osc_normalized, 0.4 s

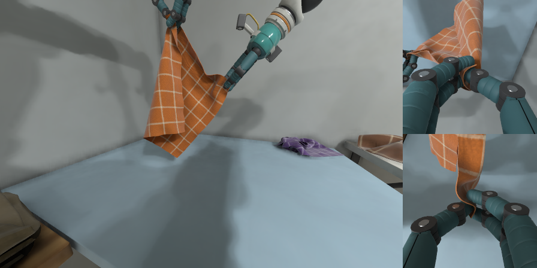R 574 -115 225, 24 61 -75, 97 -22 13, 0, tips 0 -2 145, 12 4 147, -12 4 147. L 579 30 365, 23 2 -97, 46 88 12, 0, tips 0 -3 143, 12 -3 146, -12 -4 147. Base. Head -5 15. Camera 195 -8 187, 96 -8 -26, -9 -100 0

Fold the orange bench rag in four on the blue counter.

[0.009, -0.137, 0.068, -0.258, -0.039, 0.143, 1.00, 0.000, 0.000, 0.000, 0.000, 0.000, 0.000, 0.000, 0.000, 0.000, -0.001, 0.025, -0.079, 0.076, -0.020, -0.421, 1.00, 0.000, 0.000, 0.000, 0.000, 0.000, 0.000, 0.000, 0.000, 0.000, 0.000, 0.000, 0.000, 0.000, 0.000]
